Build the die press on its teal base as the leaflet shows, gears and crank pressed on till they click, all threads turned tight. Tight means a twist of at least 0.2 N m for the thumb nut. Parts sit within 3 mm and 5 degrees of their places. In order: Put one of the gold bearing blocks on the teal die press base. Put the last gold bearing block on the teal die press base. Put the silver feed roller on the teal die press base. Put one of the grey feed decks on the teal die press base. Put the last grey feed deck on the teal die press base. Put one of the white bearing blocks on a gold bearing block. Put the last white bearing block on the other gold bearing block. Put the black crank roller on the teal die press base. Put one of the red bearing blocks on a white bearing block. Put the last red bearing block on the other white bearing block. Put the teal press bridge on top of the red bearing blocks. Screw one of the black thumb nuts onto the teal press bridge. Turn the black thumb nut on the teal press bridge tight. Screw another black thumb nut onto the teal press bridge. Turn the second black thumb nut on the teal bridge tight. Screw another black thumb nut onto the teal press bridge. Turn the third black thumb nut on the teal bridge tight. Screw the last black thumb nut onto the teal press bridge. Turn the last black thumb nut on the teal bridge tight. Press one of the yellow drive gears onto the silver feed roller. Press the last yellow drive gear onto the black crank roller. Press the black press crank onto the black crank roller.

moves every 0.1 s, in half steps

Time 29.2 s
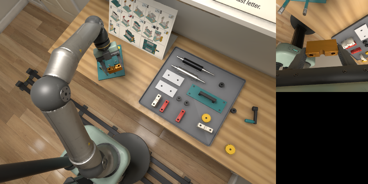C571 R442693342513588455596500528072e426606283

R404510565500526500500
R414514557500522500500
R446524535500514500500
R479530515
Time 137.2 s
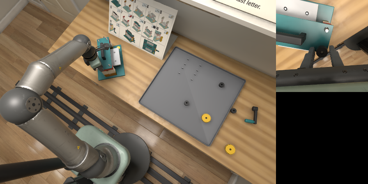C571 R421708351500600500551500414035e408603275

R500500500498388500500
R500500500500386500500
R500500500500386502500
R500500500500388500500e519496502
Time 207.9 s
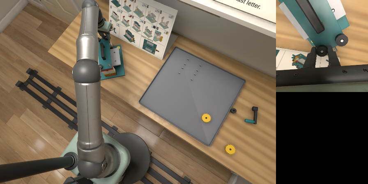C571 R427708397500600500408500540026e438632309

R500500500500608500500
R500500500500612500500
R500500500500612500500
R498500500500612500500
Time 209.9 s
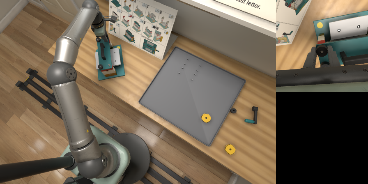C571 R426708397499600500494500400026e414633309

R505500503500612498500e472514504
R504500501500610498500
R504500501500574498500
R504500501500524498510
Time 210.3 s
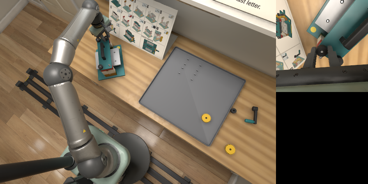C571 R426708397500600500435500424031e409635309

R504500501500466498509
R500502500500414500500
R500500500500390500500
R502500500500386500500
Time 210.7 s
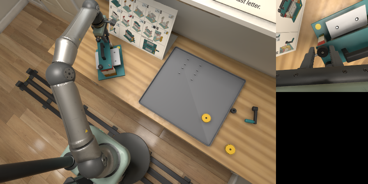C571 R427708397500600500494500400035e412634309

R500500500500386500500
R500500498500386500500
R500500500500386500500
R500500500500388500500
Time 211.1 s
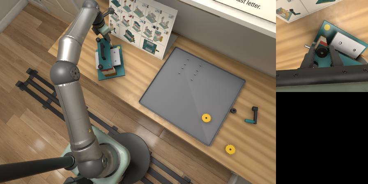C571 R427708397500600500573500432035e418632309

R500500500500388500500
R500500500500386500500
R500500500500386500500e515500501
R500500500500386500500
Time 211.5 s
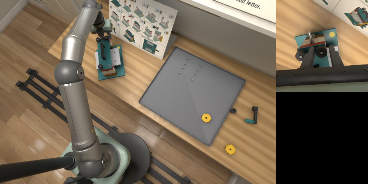C571 R427708397500600500599500513035e422631309

R500500500500386498500
R500500500500386500500
R498500500500386500500
R500500500500388500500
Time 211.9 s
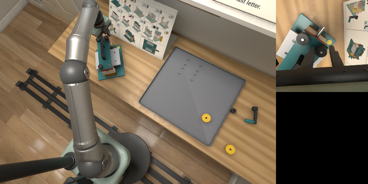C571 R427708397500600500553500585035e427631309

R500500500500388500500
R500500500500386500500
R500500500500386500500
R500500500500386500500
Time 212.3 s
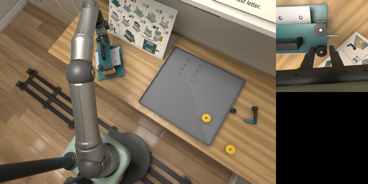C571 R427708397500600500469500595035e432631309

R500500500500386500500
R500500500500390500500
R500500500500426500500
R500500500500472500500
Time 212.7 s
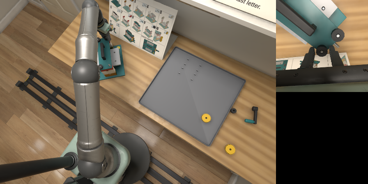C571 R427708397500600500417500556035e437632309

hold
hold
R500500500500500500481
hold
hold
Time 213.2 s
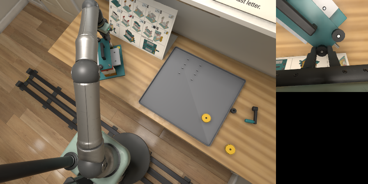C571 R427708397500600500417500555026e437632309

hold
R500500500500518500500
R500500500500558500500
R500500500500590500500
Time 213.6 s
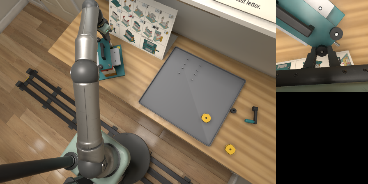C571 R427708397500600500430500571025e436632309

R498500500500600500500
R498500500500602500500e473494500
R498500500500602500500
R498500502500602500500
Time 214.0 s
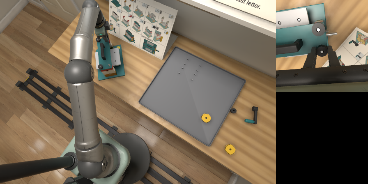C571 R427708397500600500500500600025e431631309

R498500502500602500500
R498500502500602500500
R499500504500604500500
R499500504500604500500
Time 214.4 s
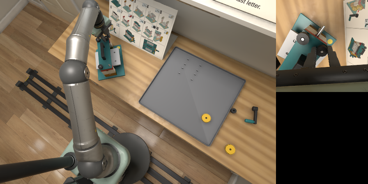C571 R427708396500600500572500570025e427630309

R499500504500602500500
R499500504502602500500
R501500506502602498500
R501500506502602498500
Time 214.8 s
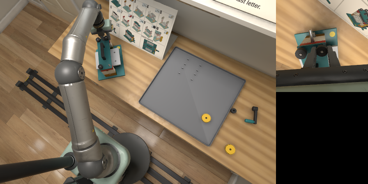C571 R426708396500600499600500498025e422631309

R501500506502602500500
R501500506502602500500e474508502
R503500505502602498500
R503500505502604498500
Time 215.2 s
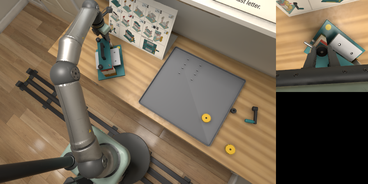C571 R426708397500600499570500428025e417632309

R503500505502604498500
R503500503500604498500
R500500502500604500500
R498500502500604500500
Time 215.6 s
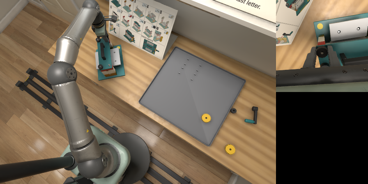C571 R427708397500600500498500400026e413633309

R498500502502604500500
R498500502502588500500
R499500504500548500500
R501500504500516498500
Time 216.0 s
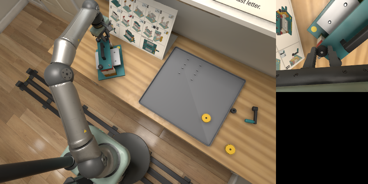C571 R426708397500600500443500418026e410635309

hold
hold
R500500500500500500500
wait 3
R500500500500500500512
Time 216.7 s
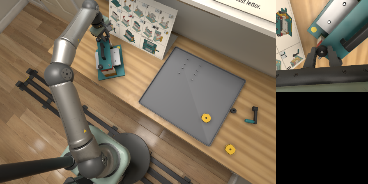C571 R426708397500600500442500419026e410635309

hold
hold
hold
R500498500
R502482502
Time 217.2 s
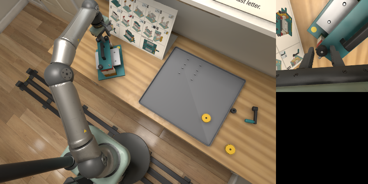C571 R426708397500600500442500419038e410635309

R508462498
R520438489500492500500
R538426477500480500500
R565440461500464500500
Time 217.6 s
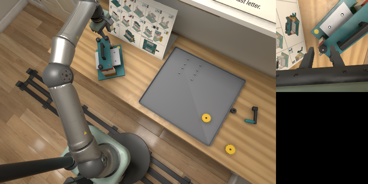C571 R433694393500600500451500413038e413629306

R588464445500452500500
R599476438500446500500
R600482436500446500500
R602486436498446500500
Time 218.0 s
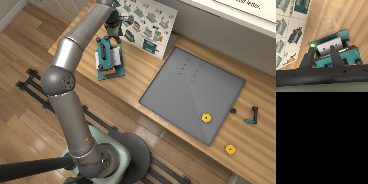C571 R455689379500600500490500401038e422617296

R602484436498444500500
R603484437500444500500
R603486437500444500500
R602490436500444500500e541482472
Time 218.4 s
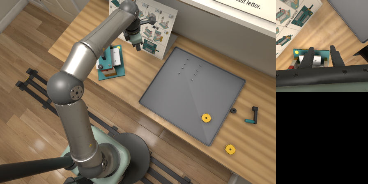C571 R478686365500600500533500405038e434610288

R600494436500444500500e541486474
R602498436500444498500
R605502437498444498500
R602508436498444500500
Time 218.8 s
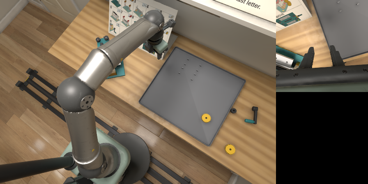C571 R500686351500600500569500428038e444607282

R603514437500444500500
R602516436500446500500
R601520438500446500500
R601526438500444500500
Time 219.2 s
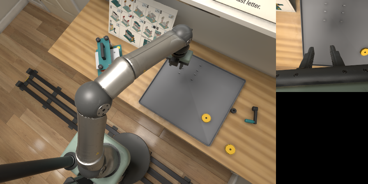C571 R523690336500600500593500463038e456608278

R599530438500446500500
R597534439500446498500
R599538438500446498500
R597542441500448500500
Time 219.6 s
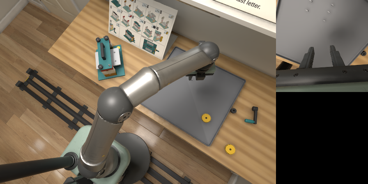C571 R545698322500600500600500504038e470613275

R595544441500448500500
R593546442502448500500e565540487
R595546441502450500500
R595548441500450498500
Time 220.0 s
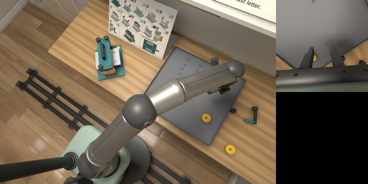C571 R566708309499600500591500542038e486623272

R595548439500448498500
R593548442500448500500
R592548444500450500500
R586548447502454498500
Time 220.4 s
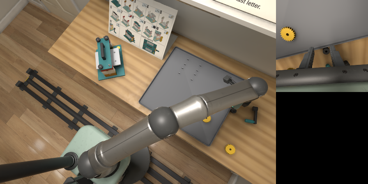C571 R587719296499600500567501574038e503639266

R572548455502462498500
R543544472500476498500
R517534492
R504516499
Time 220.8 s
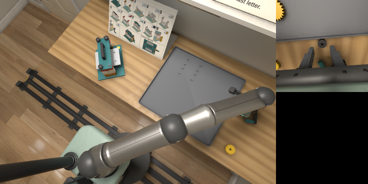C571 R595728291500600500556500583038e511652262

R500506500500500500500
hold
hold
R500512500
R500526500
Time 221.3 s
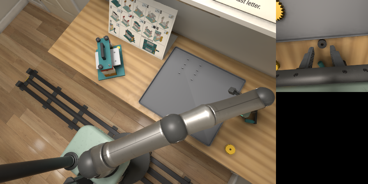C571 R595729291500600500556500583038e511653262

R500538502
R500540502
R500536500
R500528500
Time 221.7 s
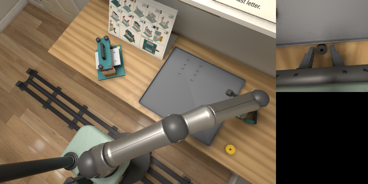C571 R595737291500600500556500583038e512656262

R500514500
hold
R500500500
hold
R500500500500500500475
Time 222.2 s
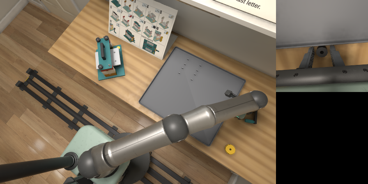C571 R595739291500600500556500583038e512657263

hold
hold
hold
R500498500
R500484500
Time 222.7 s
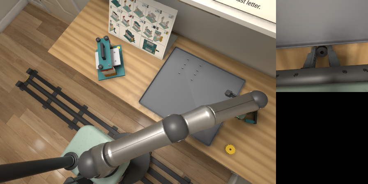C571 R595739291500600500556500583026e512657262

R496466501500498500500
R485440506502494500500
R466422514500490500500
R438424525500484500500
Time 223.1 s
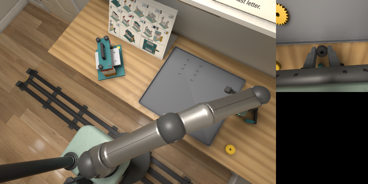C571 R590725293501600500551499586026e508647262

R415440532500478502500
R400452537498474502500
R394460541498472500500e427414511
R392462541500472500500e426422507
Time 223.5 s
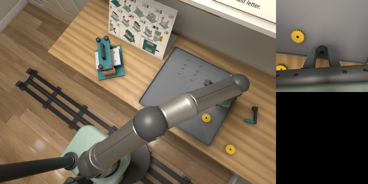C571 R567714302501600500532500595026e493625264

R392460539500472502500
R394462541500470502500
R392464541500470500500
R392466541498472500500
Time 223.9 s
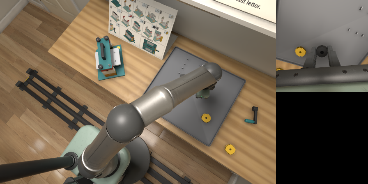C571 R543706311501600500510500600026e478611263

R391468542498472502500
R391472542500470502500
R391474542500470500500
R391478542500470500500
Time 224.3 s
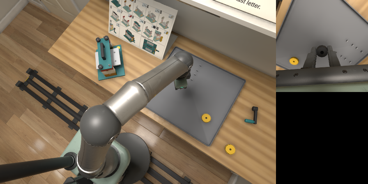C571 R519700320501600500487500599026e464603261

R391482543500470502500
R389486542500470502500
R389490542498470500500
R389492542498470500500
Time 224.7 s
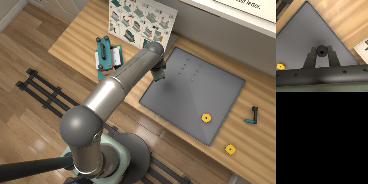C571 R494697330501600500464501593026e454599260

R387494544500470502500
R389498542500470502500
R389500542500470500500
R387502544500470500500
